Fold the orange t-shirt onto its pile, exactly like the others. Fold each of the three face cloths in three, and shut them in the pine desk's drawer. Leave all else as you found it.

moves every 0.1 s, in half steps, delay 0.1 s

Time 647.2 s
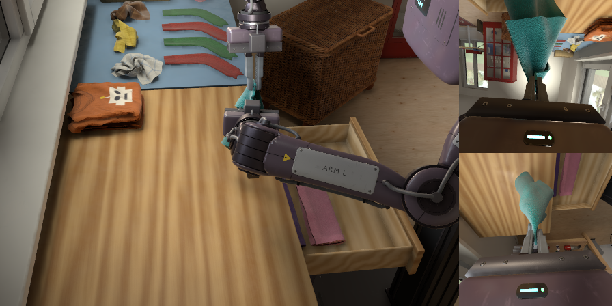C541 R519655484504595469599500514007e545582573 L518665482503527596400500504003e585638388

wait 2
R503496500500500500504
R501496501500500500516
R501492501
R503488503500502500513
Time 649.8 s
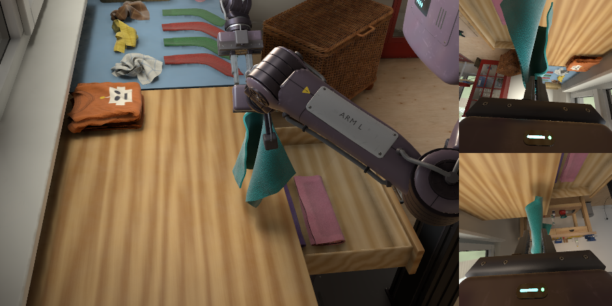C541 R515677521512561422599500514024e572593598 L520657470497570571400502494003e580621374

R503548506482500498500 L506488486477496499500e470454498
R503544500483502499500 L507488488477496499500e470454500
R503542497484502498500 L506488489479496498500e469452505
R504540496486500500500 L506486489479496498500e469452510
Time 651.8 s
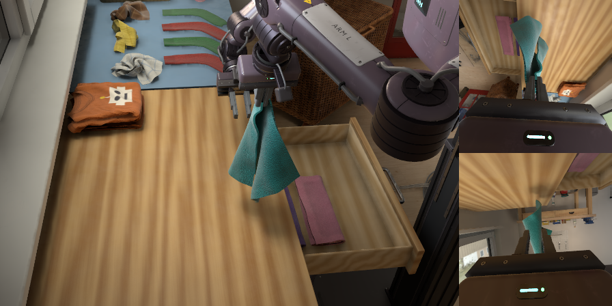C541 R516700520513534407599500514024e564612587 L522651465495593537401500485003e564593378

hold
hold
hold
hold
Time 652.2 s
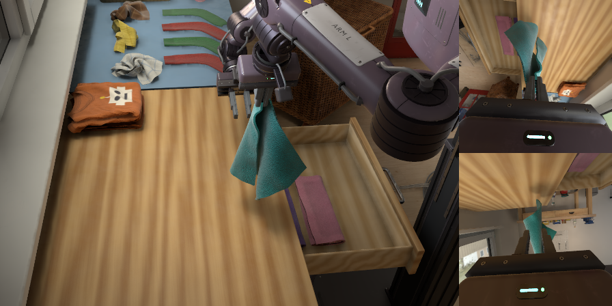C541 R516700520513534407599500514024e564612587 L522651465495593537401500485003e564593378

hold
hold
hold
hold
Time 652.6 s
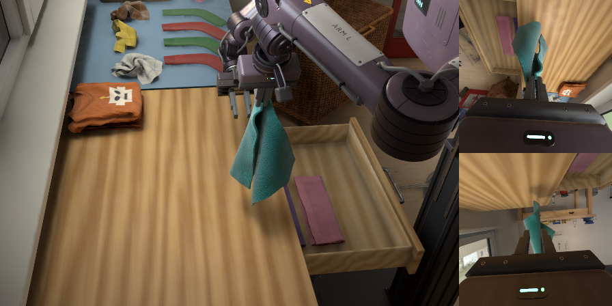C541 R516700520513534407599500514024e564612587 L522651465495593537401500485003e564593378

hold
hold
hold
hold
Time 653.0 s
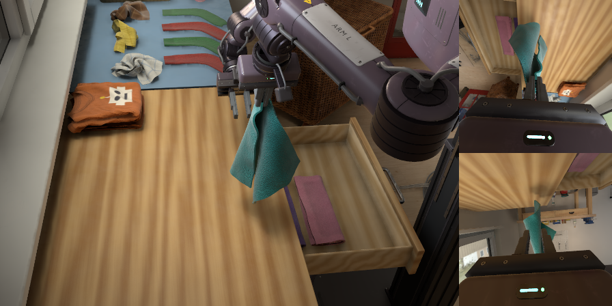C541 R516700520513534407599500514024e564612587 L522651465495593537401500485003e564593378

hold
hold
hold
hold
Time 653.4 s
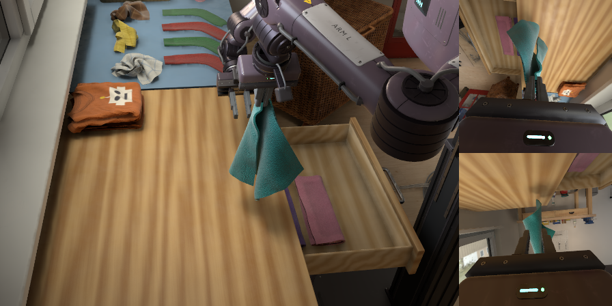C541 R516700520513534407599500514024e564612587 L522651465495593537401500485003e564593378

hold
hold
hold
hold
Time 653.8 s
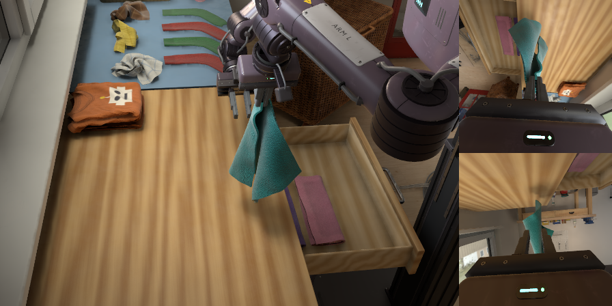C541 R516700520513534407599500514024e564612587 L522651465495593537401500485003e564593378

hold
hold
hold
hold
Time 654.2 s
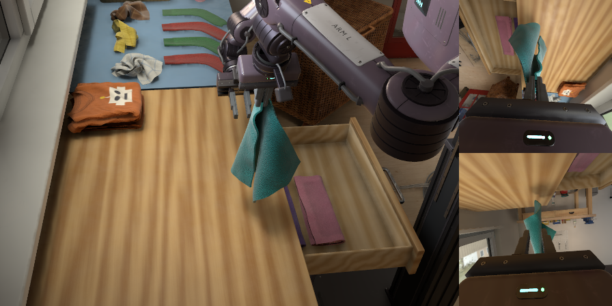C541 R516700520513534407599500514024e564612587 L522651465495593537401500485003e564593378

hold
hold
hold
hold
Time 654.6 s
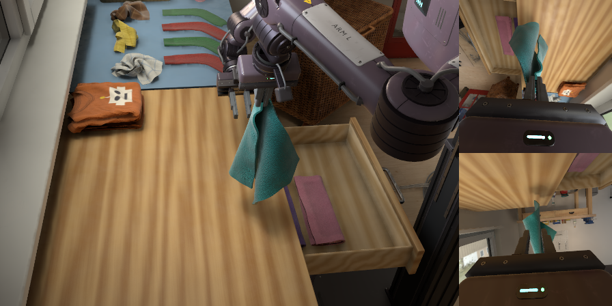C541 R516700520513534407599500514024e564612587 L522651465495593537401500485003e564593378

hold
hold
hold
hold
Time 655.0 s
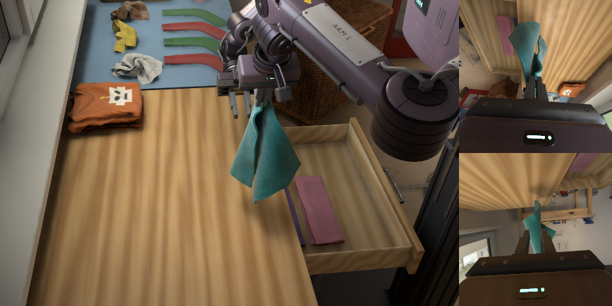C541 R516700520513534407599500514024e564612587 L522651465495593537401500485003e564593378

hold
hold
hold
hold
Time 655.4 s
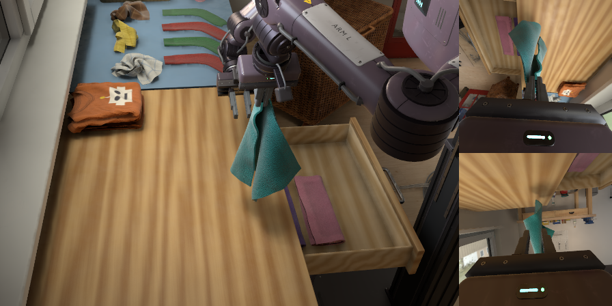C541 R516700520513534407599500514024e564612587 L522651465495593537401500485003e564593378

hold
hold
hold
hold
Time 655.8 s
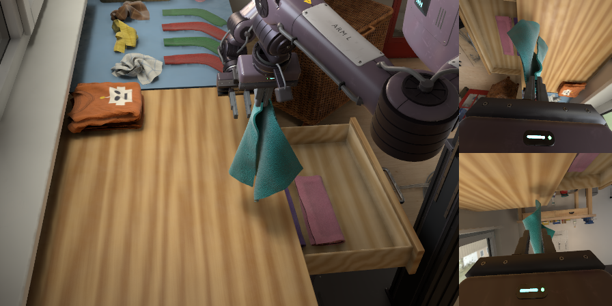C541 R516700520513534407599500514024e564612587 L522651465495593537401500485003e564593378

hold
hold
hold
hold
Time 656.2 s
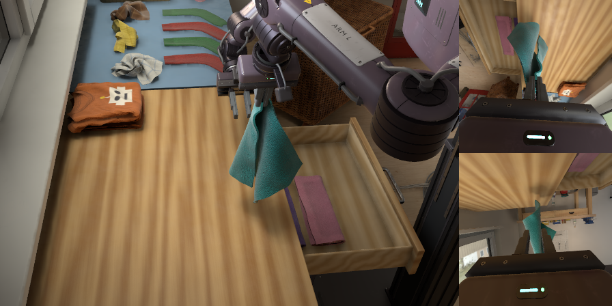C541 R516700520513534407599500514024e564612587 L522651465495593537401500485003e564593378

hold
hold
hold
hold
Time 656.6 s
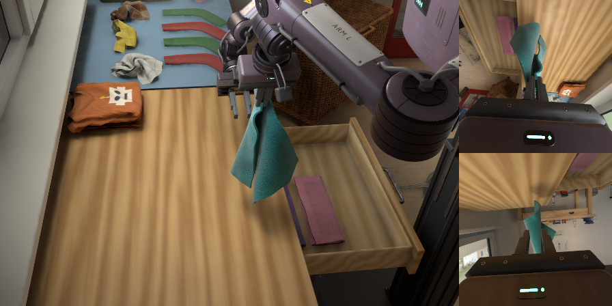C541 R516700520513534407599500514024e564612587 L522651465495593537401500485003e564593378

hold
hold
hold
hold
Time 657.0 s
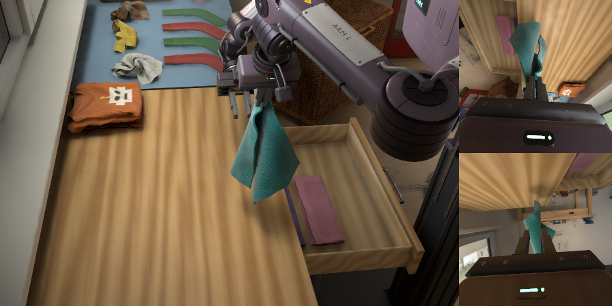C541 R516700520513534407599500514024e564612587 L522651465495593537401500485003e564593378

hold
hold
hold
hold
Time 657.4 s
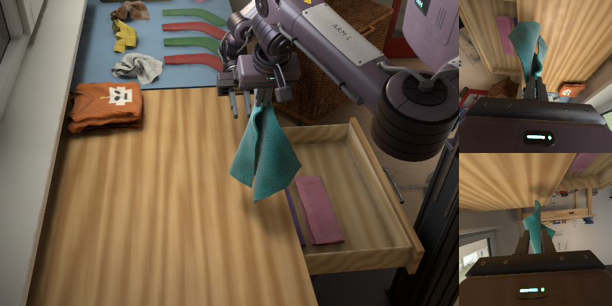C541 R516700520513534407599500514024e564612587 L522651465495593537401500485003e564593378

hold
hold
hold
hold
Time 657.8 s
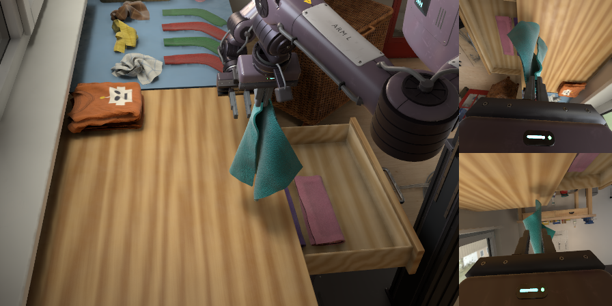C541 R516700520513534407599500514024e564612587 L522651465495593537401500485003e564593378

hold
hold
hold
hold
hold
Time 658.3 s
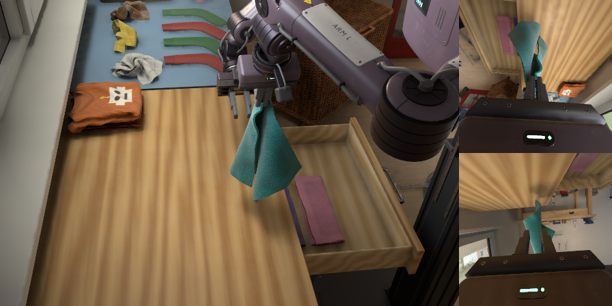C541 R516700520513534407599500514024e564612587 L522651465495593537401500485003e564593378

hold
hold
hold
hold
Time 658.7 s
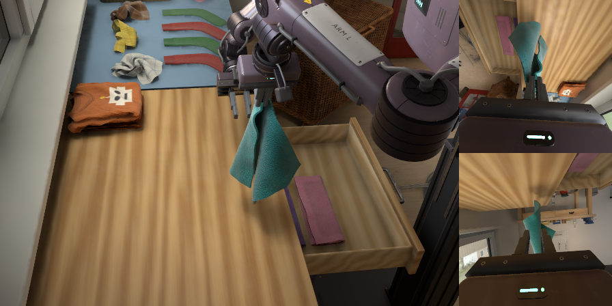C541 R516700520513534407599500514024e564612587 L522651465495593537401500485003e564593378

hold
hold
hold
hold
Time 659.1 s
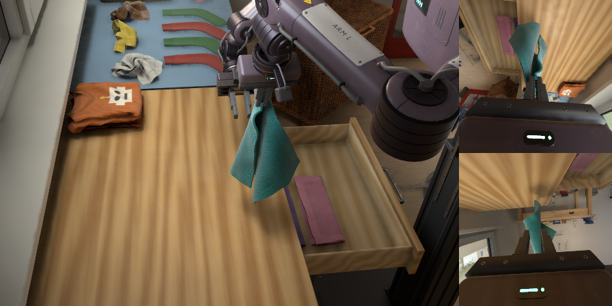C541 R516700520513534407599500514024e564612587 L522651465495593537401500485003e564593378

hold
R507496496500502500500
R530488483499514499500
R553480469500526497500
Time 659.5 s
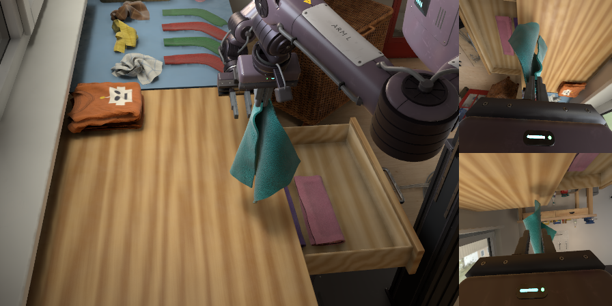C541 R518699518510534406600499510024e568612590 L522651465495593537401501485003e564593378

R562476464500532497500
R561474459499534499500
R557476458499534499500
R551478458499534496500
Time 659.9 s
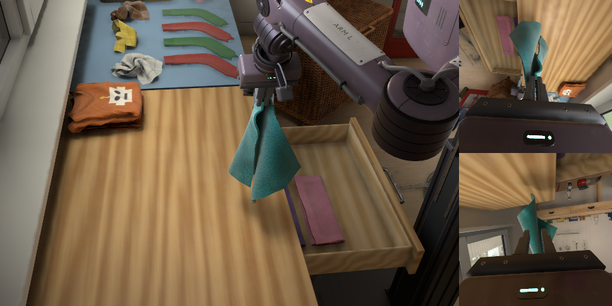C541 R529695511490534406599498488024e582610598 L522651465495593537401500485003e564593378

R544480456499534496500
R542482455499532499500
R540484455499532499500
R534486454497532497500e507516496
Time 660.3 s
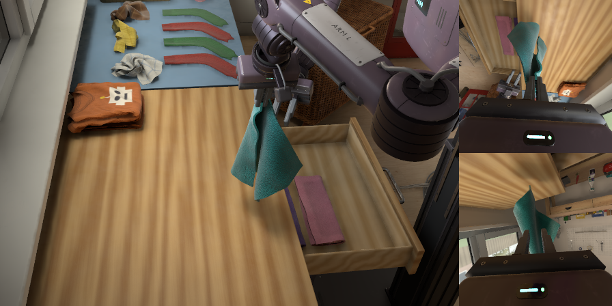C541 R539691500465534413592495461024e591607602 L522651465495593537401501485003e564593378

R528488451499528496500
R523488448500524497500
R523490448500522500500
R523492448500522500500
